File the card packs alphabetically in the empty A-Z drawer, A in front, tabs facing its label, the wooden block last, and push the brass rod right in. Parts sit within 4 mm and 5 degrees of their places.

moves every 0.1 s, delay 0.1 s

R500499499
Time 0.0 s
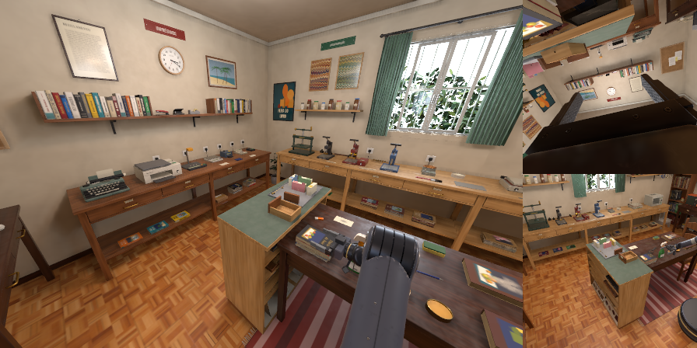C521 R567642413429507571429502429110e574576324 E484521

R500497499
R500490499e500491500
R499482499e500482500
R499475499e499477500
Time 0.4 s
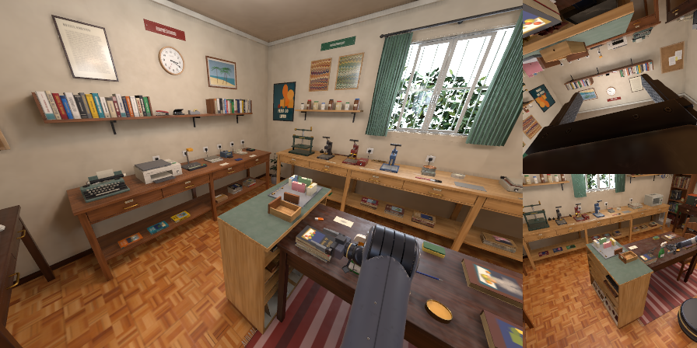C521 R567642413430507571429502429110e574575324 E484521

R499475499e499477499
R500476499e499478499
R500479499e500480500
R500481500e500481501
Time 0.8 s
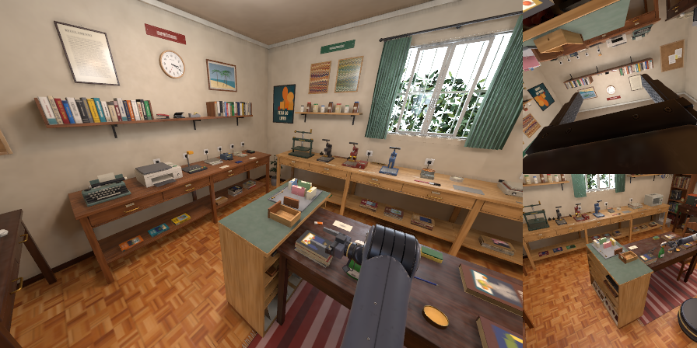C521 R567640413430507571429501429110e574575324 E484521

R499485500e502484502
R499493499e501491502
hold
hold
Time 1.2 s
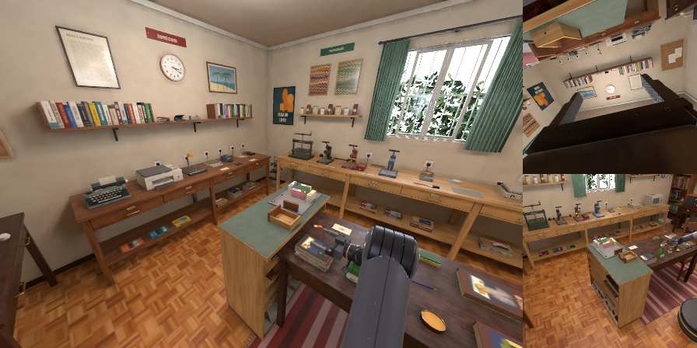C521 R567643413429507571429502429110e574576325 E484521

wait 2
E501502
E511519
E527548
E544580
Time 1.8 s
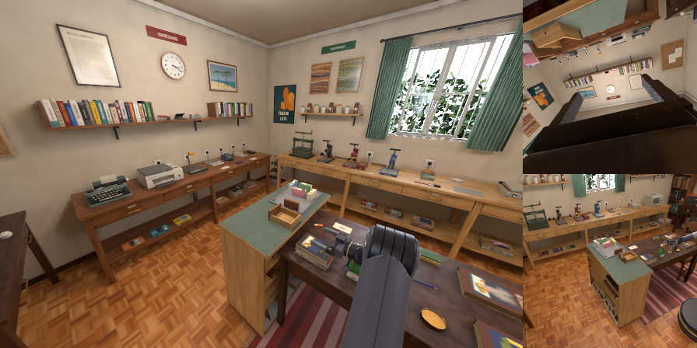C523 R571641411431507572428501431110e576575323 E486523

E554598
E553595
E540571
hold
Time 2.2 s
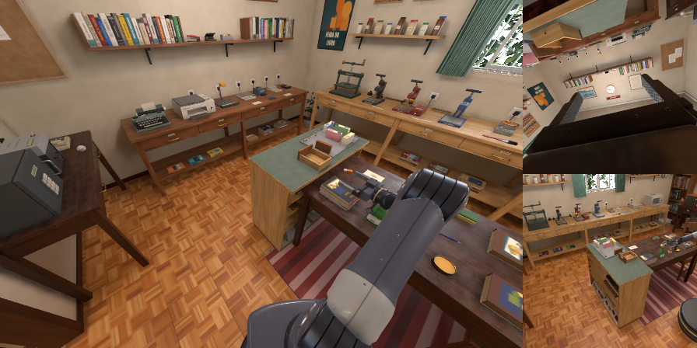C546 R610631396448507585415501448110e596565309 E498546

hold
hold
hold
hold
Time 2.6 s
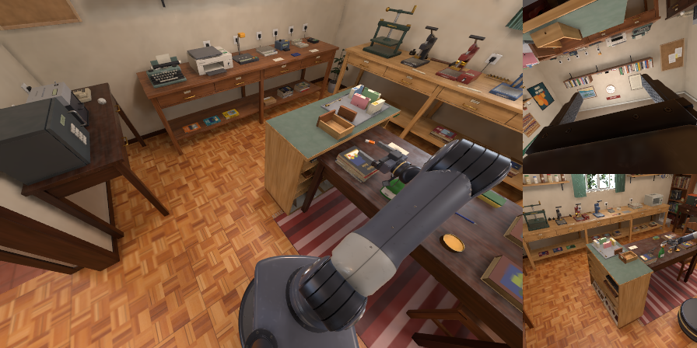C551 R619629391453507588412501453110e600563305 E501551

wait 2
R494499499499498499460
R488500497497495498460
R477500496494491496460
R466500494491487494460
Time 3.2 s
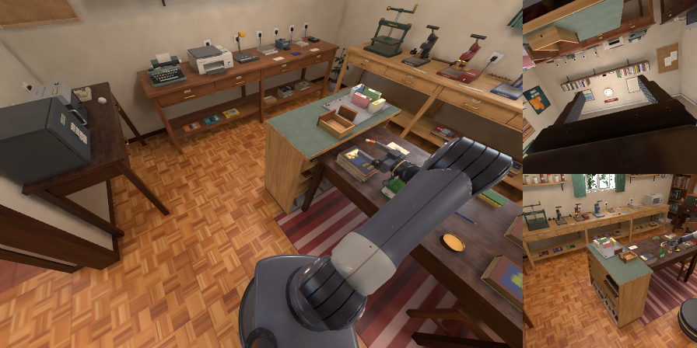C551 R614630391447513584416502446089e598561305 E501551

R458501493489483492463
R453502492488480490500
R453502491489480489500
R453501490490480488500
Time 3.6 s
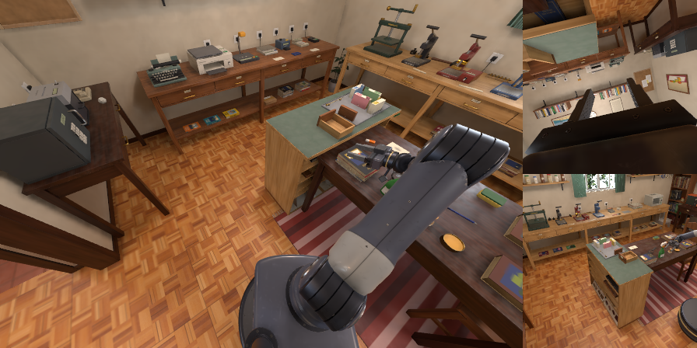C551 R594630387430534562434502425053e590554307 E501551

R454501490491480487500
R454501491492480487500
R455501491492480486500
R456501490493480486500
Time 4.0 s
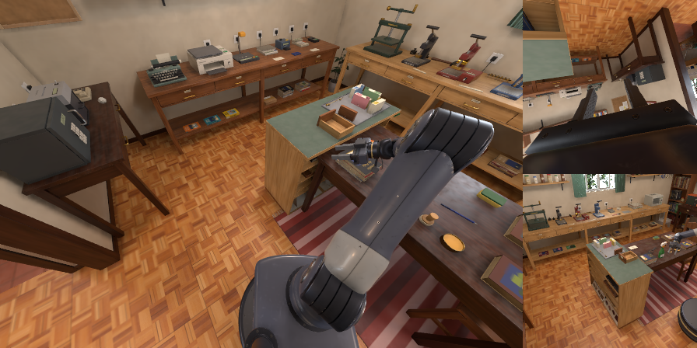C551 R574631383424556534460502408052e578547309 E501551

R456501490495480486500
R457500490496481485500
R458500491498481485500
R458500492499480485500
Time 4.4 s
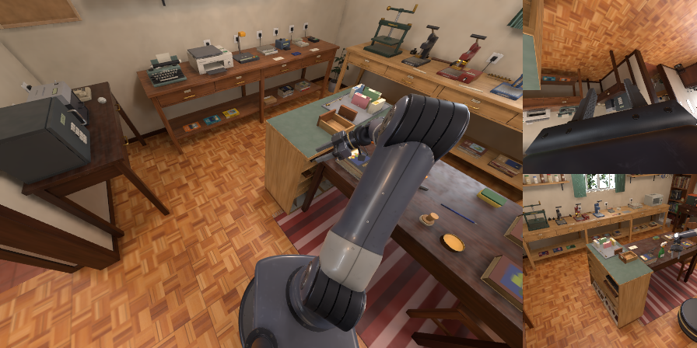C551 R555632379433574508490502401052e564542310 E501551

R458500492499480484500
R458500492501481484500
R458500492502481485500
R459499493503480485500
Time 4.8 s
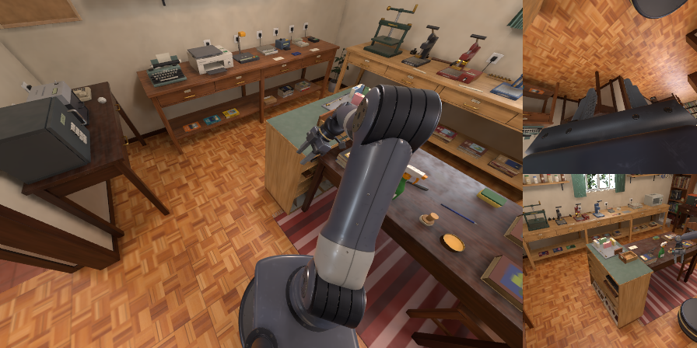C551 R537632376453588491520501402052e550537309 E501551

R459499494504480485500
R459498494505481486500
R459498495507481487500
R458498495508480487500
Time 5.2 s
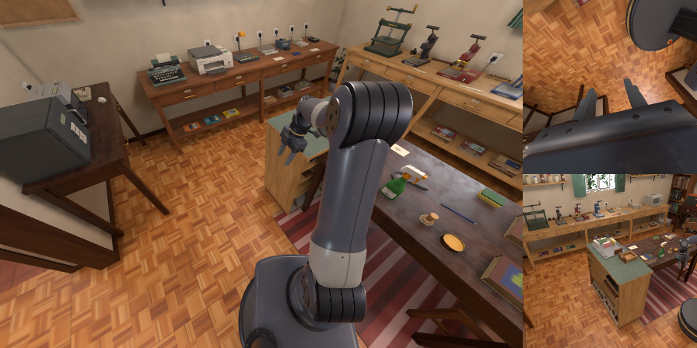C551 R519632374477597488549501413052e537535306 E501551

R458499496508481488500
R458498497509481489500
R458498497510481489500
R457498497511481490500
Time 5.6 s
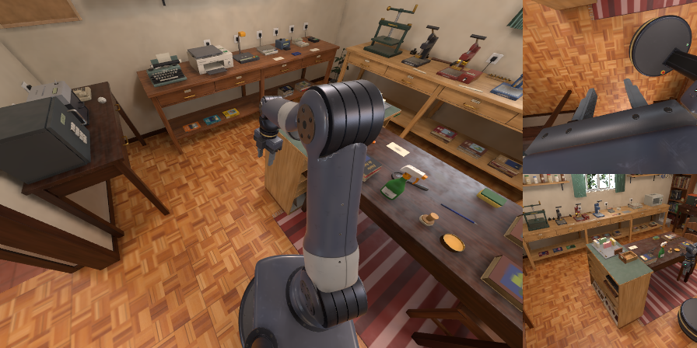C551 R500632373498600498573500432052e525534302 E501551

R457498498512481491500
R456498499513481492500
R456499500513481493500
R456499501514481494500
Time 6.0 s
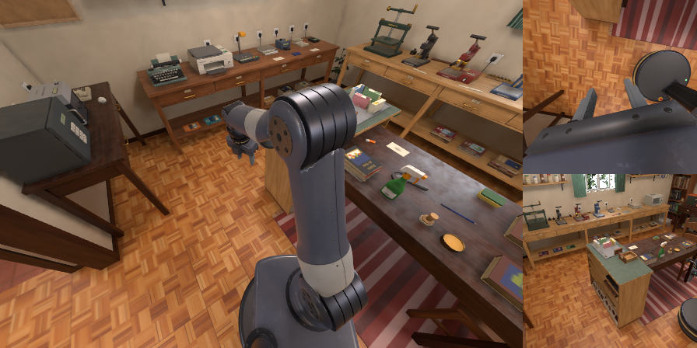C551 R480631373509598518590500456052e515534298 E501551

R456500502515481495500
R457502502515481496500
R457505505515481497500
R459508508515481498500
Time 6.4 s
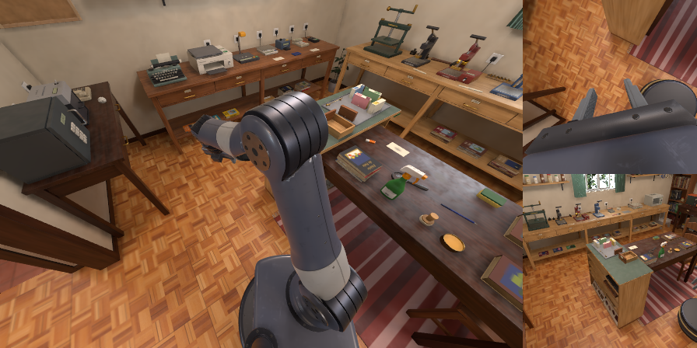C551 R461633375507591541599500484052e506536296 E501551

R465512511514482499500
R474516513512485500500
R485515512508490500500
R495510509504495501500
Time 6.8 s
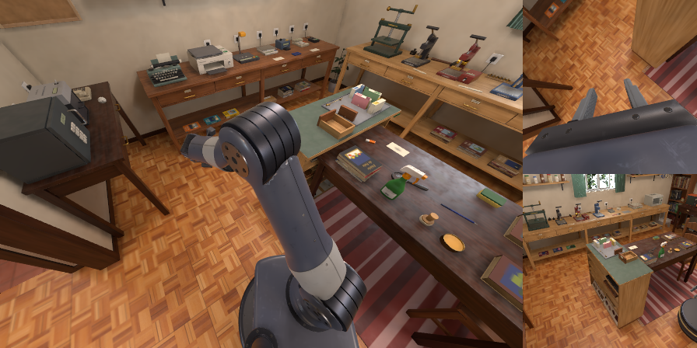C551 R448639380497582557600499506052e499541298 E501551

R500504505502498501500
hold
hold
hold
hold
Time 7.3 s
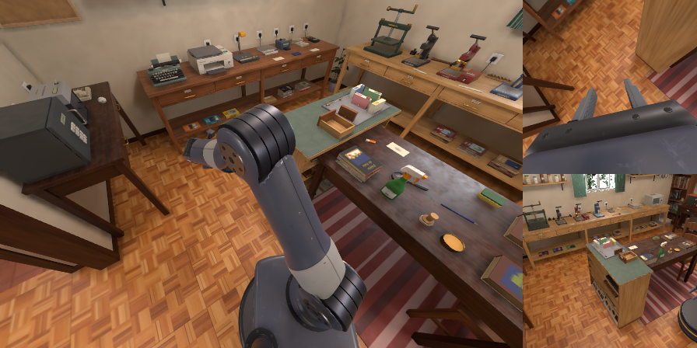C551 R448640381495581558600500508052e499541299 E501551

R502499499
R503498499
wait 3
B501501500
B503503499
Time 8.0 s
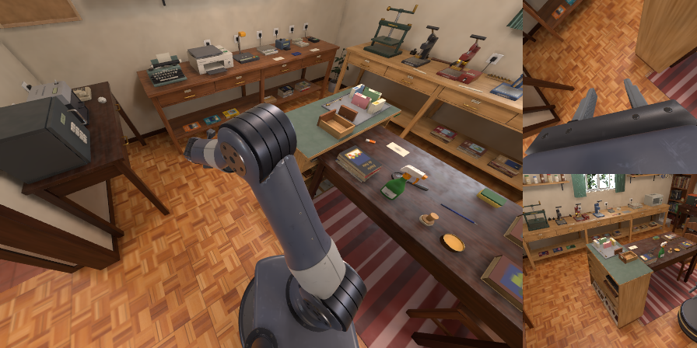C551 R448640381495581558600500508052e499541299 E501551

B506507497
B510510496
B513514495
B516517494
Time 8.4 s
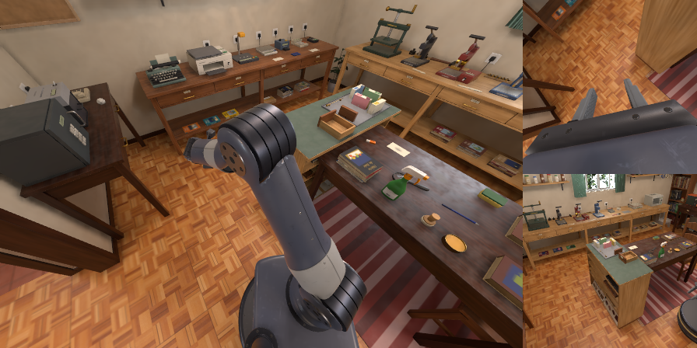C551 R448640381495581558600500508052e498541300 E501551

B519520492
B523524491
B525527490
B528530489
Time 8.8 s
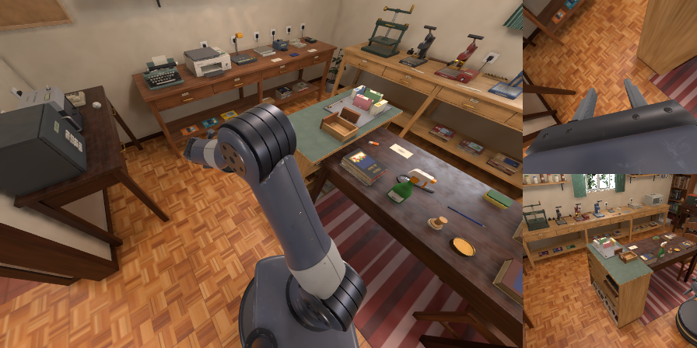C551 R448640381495581558600500508052e498541300 E501551

B531533487
B534535486
B536538486
B538540485
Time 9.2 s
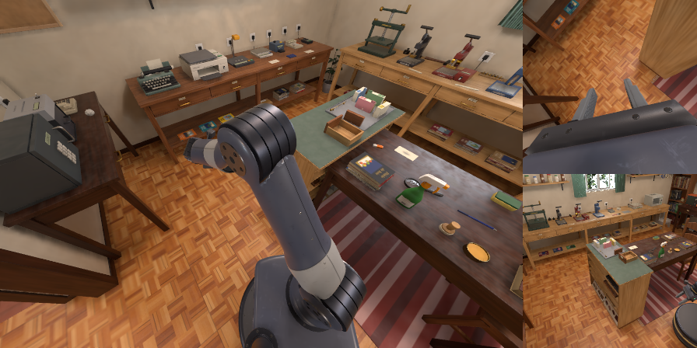C551 R448640381495581558600500508052e497541301 E501551

B541542484
B543545483
B544546482
B546548482
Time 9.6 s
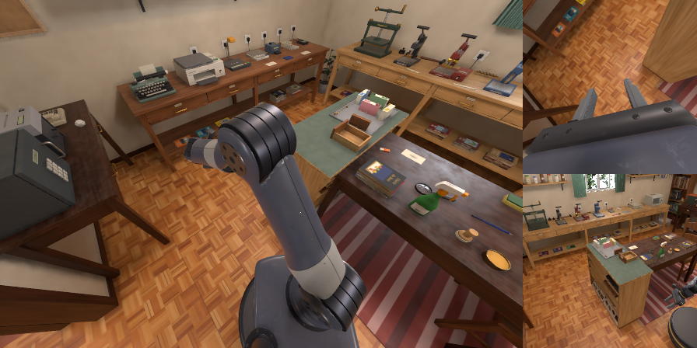C551 R448640381495581558600500508052e497541301 E501551

B548550481
B549551480
B550551480
B551552480
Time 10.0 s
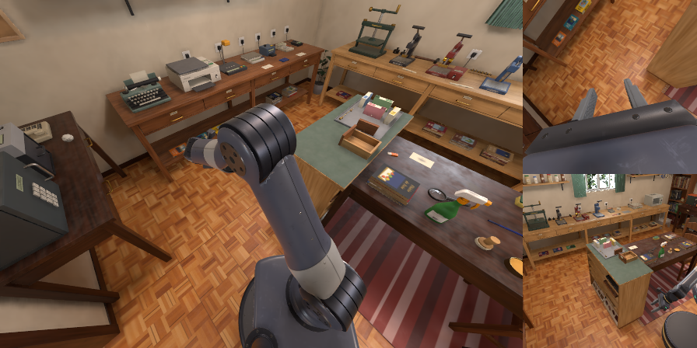C551 R448640381495581558600500508052e497541302 E501551

B550553480
B551554480
B552553480
B551552480
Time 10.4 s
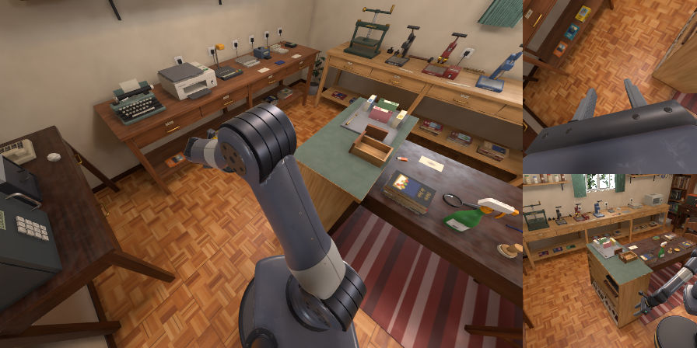C551 R448640381495581558600500508052e497541302 E501551

B551553479
B550552480
B550552480
B548550481
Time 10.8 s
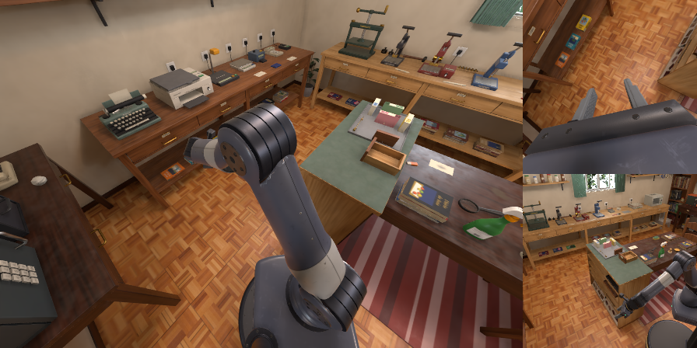C551 R448640381495581558600500508052e497541301 E501551

B547549481
B546548482
B543545483
B542543483
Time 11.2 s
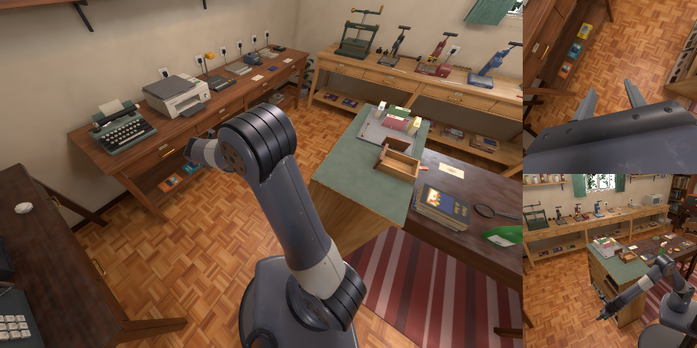C551 R448640381495581558600500508052e498541301 E501551

B540541484
B538540485
B535537486
B533535487
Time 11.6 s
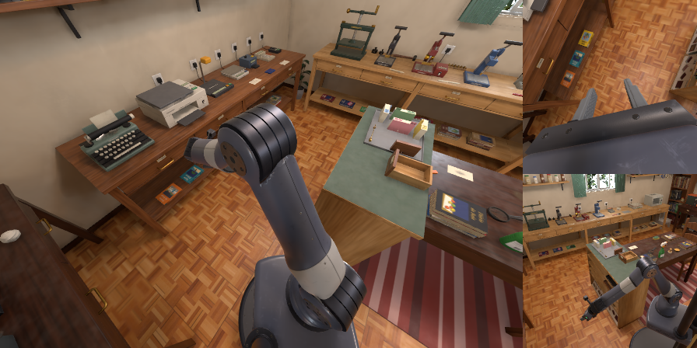C551 R449640381495581558600500508052e498541300 E501551

B530532488
B527529489
B525526490
B522523491
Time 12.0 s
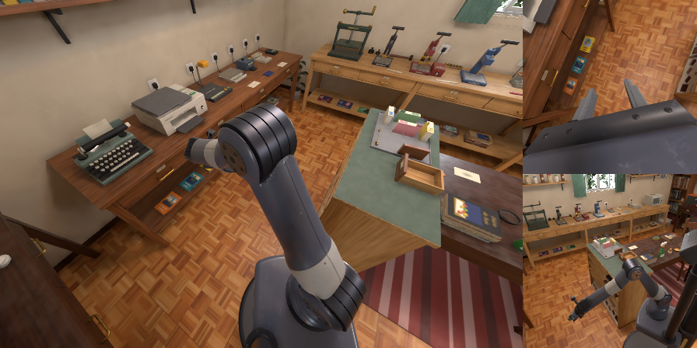C551 R449640381495581558600500508052e499541300 E501551

R501499499 B518519493
B514516494
B512513495
B509509497
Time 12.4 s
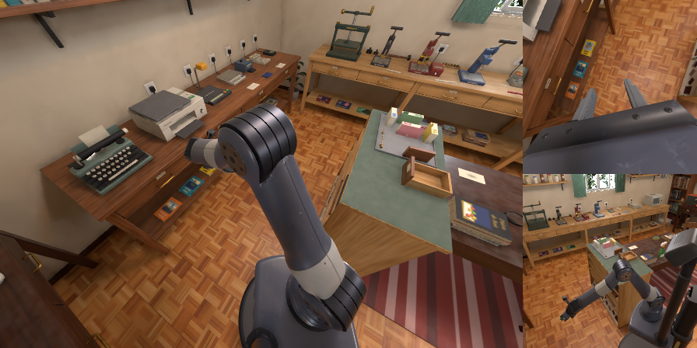C551 R448640381495581558600500508052e499541299 E501551

B505505498
hold
hold
hold
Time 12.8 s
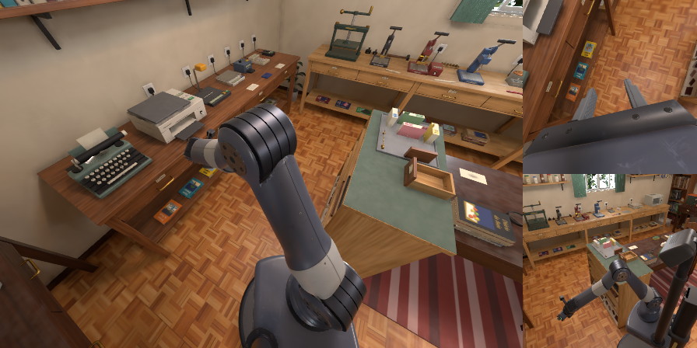C551 R448640381495581558600500508052e500541298 E501551

hold
hold
B501502498
B503504495
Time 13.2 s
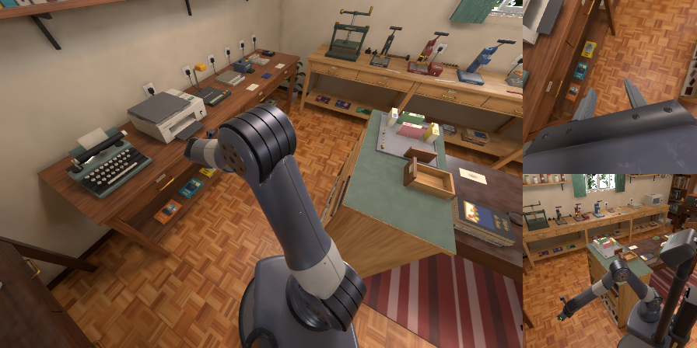C551 R448640381495581558600500508052e499541299 E501551

B506507491
B508511488
B511514484
B513517480
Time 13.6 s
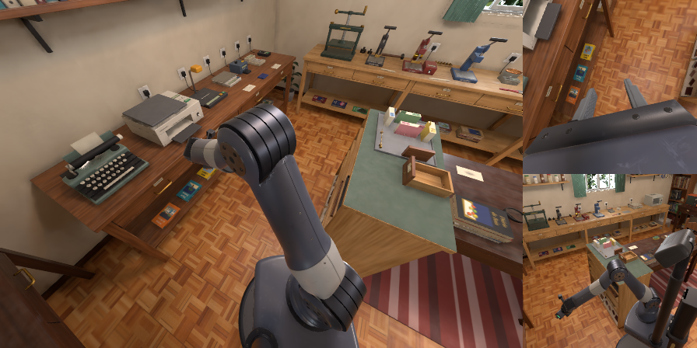C551 R448640381495581558600500508052e499541299 E501551

B515520477
B518523473
B520525470
B522527467
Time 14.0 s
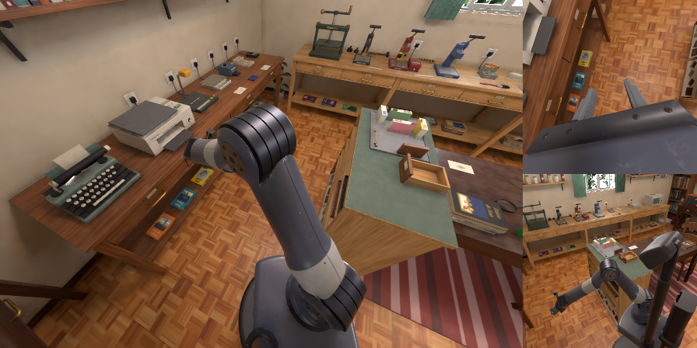C551 R448640381495581558600500508052e499541299 E501551

B524530464
B526533461
B529536457
B531538454
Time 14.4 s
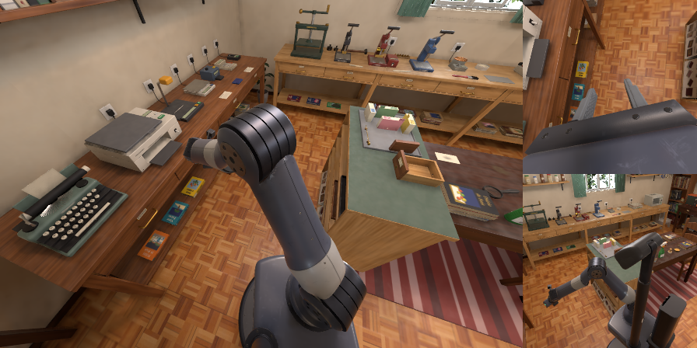C551 R448640381495581558600500508052e499541299 E501551

B533540452
B535542449
B536544447
B538546444
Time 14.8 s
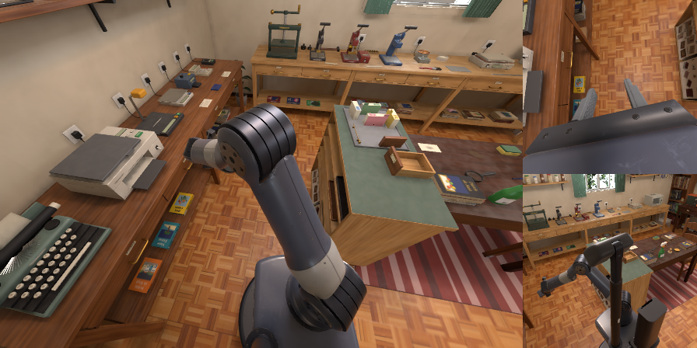C551 R448640381495581558600500508052e499541299 E501551

B539548442
B541549440
B543550439
B544552437
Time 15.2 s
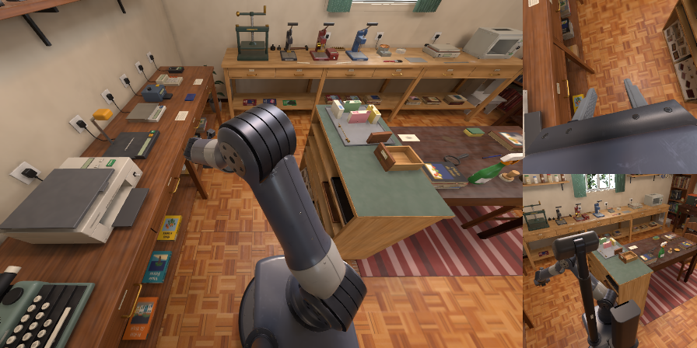C551 R448640381495581558600500508052e499541299 E501551

B544553435
B546555433
B547556432
B547555433
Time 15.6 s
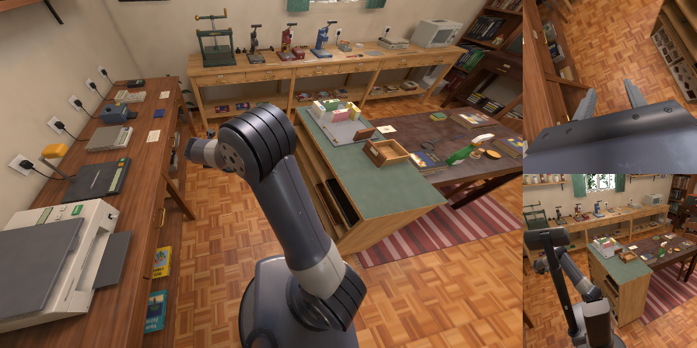C551 R448640381495581558600500508052e500541299 E501551

B547556431
B548556431
B548557431
B548557431
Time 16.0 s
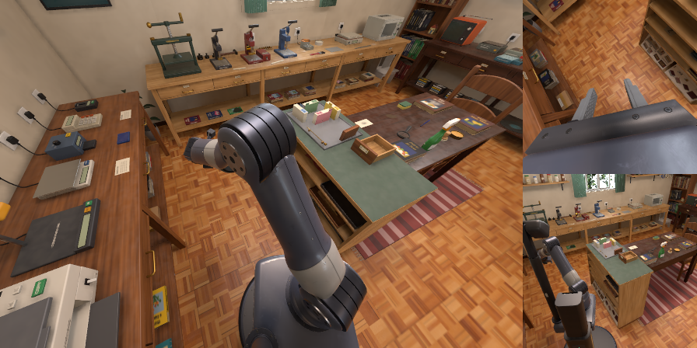C551 R448640381495581558600500508052e500541299 E501551

B549557429
B548556430
B547556431
B547556432
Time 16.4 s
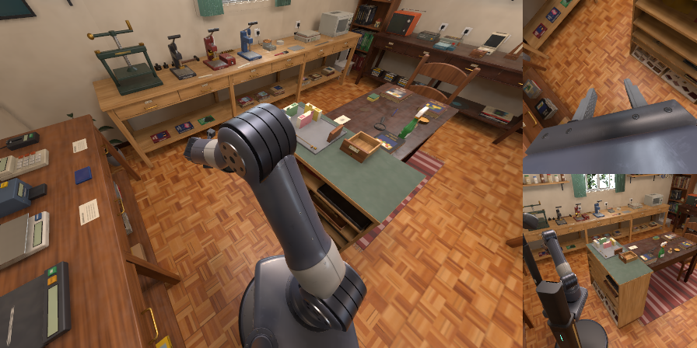C551 R448640381495581558600500508052e499541299 E501551

B547555433
B546555434
B546554434
B545553435
